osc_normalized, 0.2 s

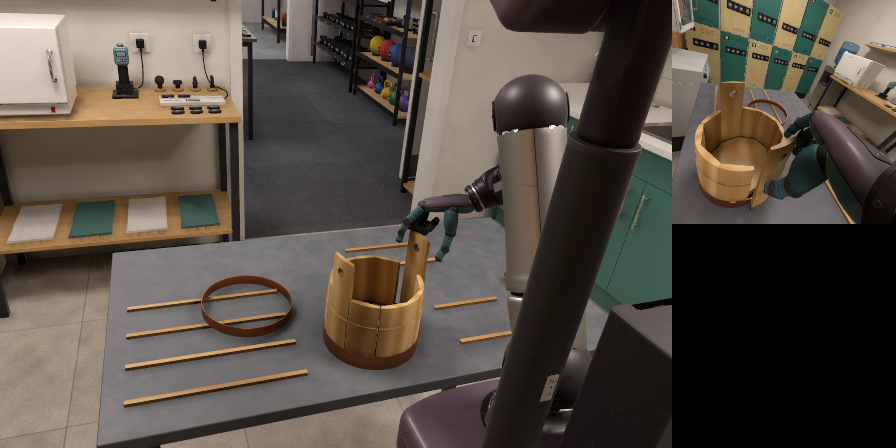R 469 -12 191, -16 42 -90, 58 77 26, 49, tips 15 3 125, 15 90 126, 6 44 74, -10 40 66, -21 39 60. Base. Camera -364 478 729, 83 -30 -47, -31 -95 7

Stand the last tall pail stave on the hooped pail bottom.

[-0.005, 0.000, 0.016, -0.073, -0.141, 0.155, -0.03, 0.000, 0.000, 0.000, 0.000, 0.000, 0.000, 0.000, 0.000, 0.000, 0.000, 0.000, 0.000, 0.000, 0.000, 0.000, 0.000, 0.000, 0.000]
